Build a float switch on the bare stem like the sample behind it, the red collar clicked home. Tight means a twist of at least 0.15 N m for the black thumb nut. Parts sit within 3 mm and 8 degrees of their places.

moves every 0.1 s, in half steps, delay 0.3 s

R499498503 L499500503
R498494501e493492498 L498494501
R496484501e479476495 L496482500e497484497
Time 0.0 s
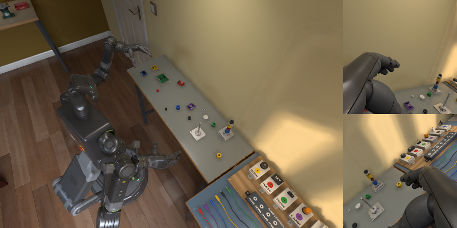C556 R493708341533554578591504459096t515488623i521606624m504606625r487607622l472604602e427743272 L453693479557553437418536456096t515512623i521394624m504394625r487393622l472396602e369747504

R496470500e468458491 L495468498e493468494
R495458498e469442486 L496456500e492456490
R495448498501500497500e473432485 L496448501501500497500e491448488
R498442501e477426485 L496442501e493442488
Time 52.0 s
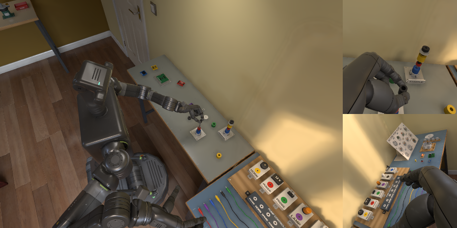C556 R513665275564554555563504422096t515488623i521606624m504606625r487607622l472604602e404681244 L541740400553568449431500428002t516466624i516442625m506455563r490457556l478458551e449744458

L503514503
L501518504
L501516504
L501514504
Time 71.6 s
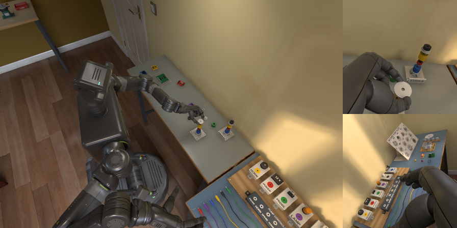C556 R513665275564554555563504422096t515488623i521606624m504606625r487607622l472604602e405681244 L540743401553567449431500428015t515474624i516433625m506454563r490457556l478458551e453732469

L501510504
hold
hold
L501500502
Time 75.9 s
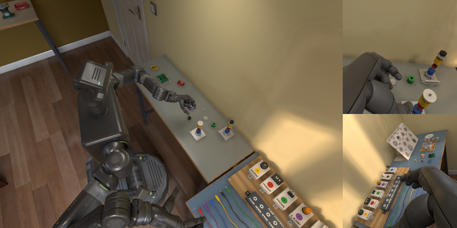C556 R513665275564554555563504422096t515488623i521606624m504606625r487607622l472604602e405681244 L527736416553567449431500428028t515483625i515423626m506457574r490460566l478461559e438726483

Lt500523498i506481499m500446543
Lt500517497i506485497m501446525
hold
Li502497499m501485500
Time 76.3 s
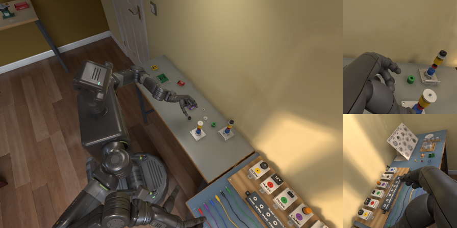C556 R513665275564554555563504422096t515488623i521606624m504606625r487607622l472604602e405681244 L527736416553567449431500428051t515495626i518409627m505451600r490460566l478461559e438726483

hold
hold
hold
hold
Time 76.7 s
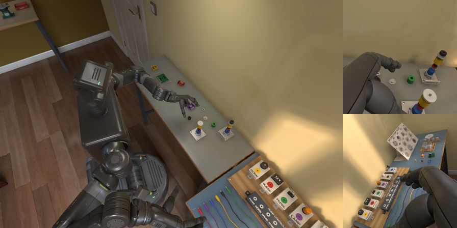C556 R513665275564554555563504422096t515488623i521606624m504606625r487607622l472604602e405681244 L527736416553567449431500428096t515512623i524397625m506395626r490460566l478461559e438726483

hold
L503514514510500509500t500490502i500505501m500505500
L507528523518502519500t500484502i500511501m500511500
L508538527526502526500t500485501i500510500m500511500
L508538527526500528500t500489500i500506499m500511500
L508540525528500528500t500490500i500507499m500511500e534480493
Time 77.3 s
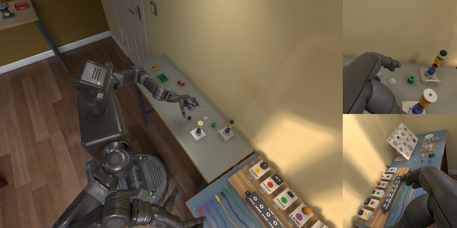C556 R512665275564554555563504422096t515488623i521606624m504606625r487607622l472604602e405681244 L527737416552569450431500428096t515510623i524398625m506395626r490460566l478461559e439725483

L508540525528500528500t500487500i500510500m500512500
L508542525528502528500t500488500i500511500m500512500
L507542523528502528500t500490500i500511500m500512500
L508544520528500528500t500498500i500511500m500507500
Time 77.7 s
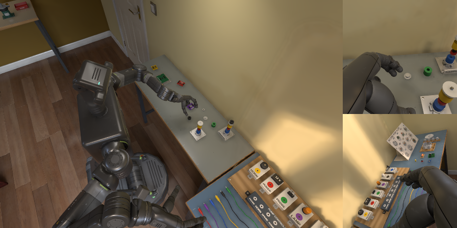C556 R513665275564554555563504422096t515488623i521606624m504606625r487607622l472604602e405681244 L528744421540583461430500428070t515494625i524408626m506408626r490460566l478461559e444722482

L507546519528500528500t500498500i500505500m500506500
L508548516528500528500t500500499m500502500
L507548512526500526500t500494499i500502499m500504499r500500499l501500499
L506552509519500521500t500498500i500502500m500501500r500501500l501500500e526500474
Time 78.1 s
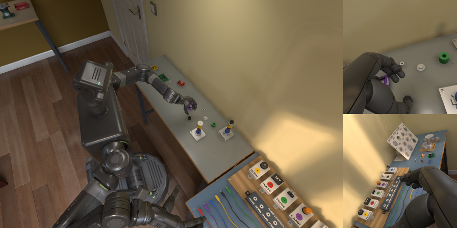C556 R513665275564554555563504422096t515488623i521606624m504606625r487607622l472604602e404681244 L528754427520596481430500429040t515480625i524425626m506425626r490460566l478461559e451720479

L503552507511500513500t500498500i500502500m500502499r500500499
L503532507506500504500t500501500m500499500r500500501
Lt500501500m500499500
Lm500499500
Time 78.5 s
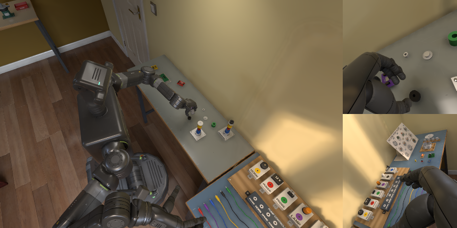C556 R513665275564554555563504422096t515488623i521606624m504606625r487607622l472604602e404681244 L529764429502600497429500429033t515477624i524428625m506429625r490460566l479461559e458720473

L501500502
hold
L501514502r500500499
L499538503
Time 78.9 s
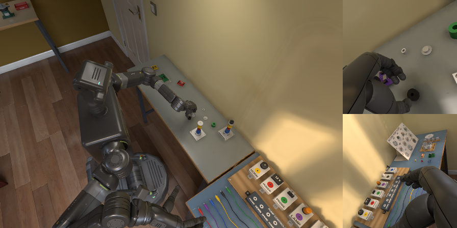C556 R513665275564554555563504422096t515488623i521606624m504606625r487607622l472604602e404681244 L529768430500600500429500429034t515478624i524429625m506428625r490460567l479461559e458720472

L499552503
L501548502
L501534502
hold
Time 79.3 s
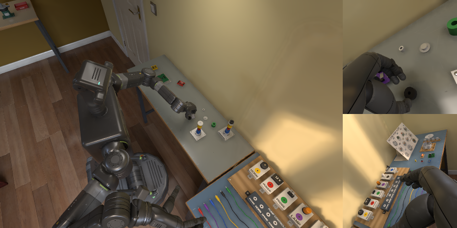C556 R513665275564554555563504422096t515488623i521606624m504606625r487607622l472604602e404681244 L529773430500600500430500429034t515478624i524429625m506428625r490460566l479461559e458722472

hold
L501500502
Lt500496500i500505500m500504500
hold
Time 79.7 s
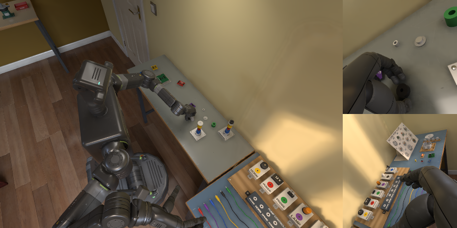C556 R513665275564554555563504422096t515488623i521606624m504606625r487607622l472604602e404681244 L529778430500600500429500429034t515478624i524429625m506428625r490460566l479461559e457725471

Lt500496500i500505500m500504500
Lt500496500i500505500m500504500
Lt500496500i500505500m500504500
Lt500496500i500505500m500504500
Lt500501500i500501500m500505500
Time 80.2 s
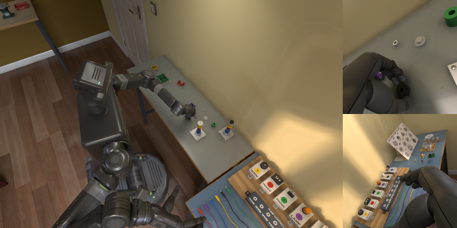C556 R513665275564554555563504422096t515488623i521606624m504606625r487607622l472604602e404681244 L529778430500600500429500429025t515473624i524434625m506433625r490460566l479461559e457725471

Lt500498500i500502500m500501500
Lt501492498i499504499m500502499r500500499l500500499
Lt501487497i499506498m500502498r500500497l500500497
Lt501489497i499505498m500503498
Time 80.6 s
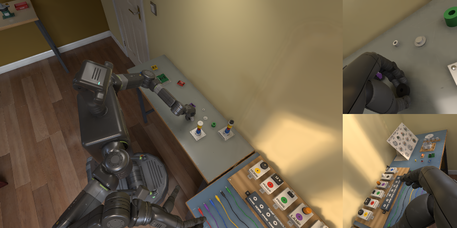C556 R513665275564554555563504422096t515488623i521606624m504606625r487607622l472604602e404681244 L529778430500600500430500429020t515473625i524438626m506437626r490460566l479461559e457725471

Lt501489497i499506498m500505498r500500497l501500497
Li499507498r500500497
Lr500500497l500500498
Lr500500497l500500498
L501496502t501489497m499506498r500500497l500500498
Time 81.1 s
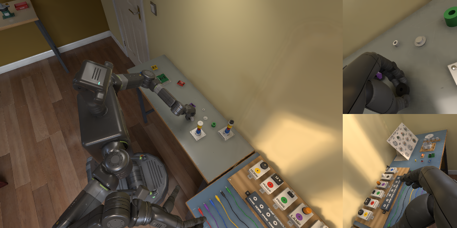C556 R513665275564554555563504422096t515488623i521606624m504606625r487607622l472604602e404681244 L529778430500600500430500429018t515470624i524438626m506436625r490460563l479460556e457725471

L503476501498502501500t501488497l500499498
L504450499498504501500i499507498r500499498e512474508
L508422488500508500500l500499499e522462506
L513404473500512500500t501487497r499499499l500499499e532456498
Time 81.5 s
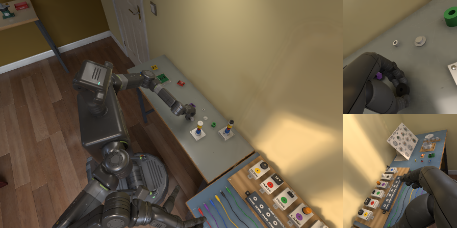C556 R513665275564554555563504422096t515488623i521606624m504606625r487607622l472604602e404681244 L529778430500600500430500429018t515470624i524439626m506436625r491460559l479460554e457725471

L518396458500516500500r499499499
L521398451501516502500l500499499
L527402442501516502500
L529410437500516500500r500498499
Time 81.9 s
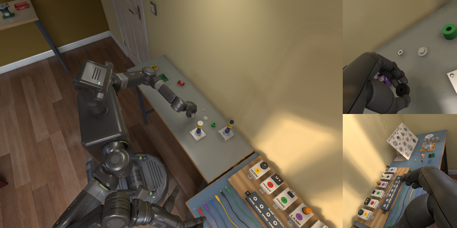C556 R513665275564554555563504422096t515488623i521606624m504606625r487607622l472604602e404681244 L530765427500600500426500433017t515470624i524439625m506437625r490459557l478459552e460719472

L533428427498516501500e553460449
L533450420498514501500e551454445
L530478428500510500500e544456448
L524500446e530474456
